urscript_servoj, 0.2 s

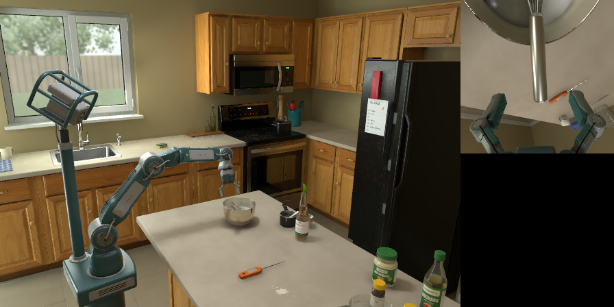R joints 8 34 63 -22 85 -50, 596 -157 1101, -6 -37 -93, 70 -67 22, 70. Base. Camera -349 -1478 1762, 56 78 -27, 81 -58 0
servoj([0.1434, 0.5879, 1.0930, -0.3811, 1.4754, -0.8760])
rq_move(1)
set_base([0.000, 0.000, 0.0000])

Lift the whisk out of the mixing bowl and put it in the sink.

servoj([0.1596, 0.6018, 1.1437, -0.3852, 1.4066, -0.8750])
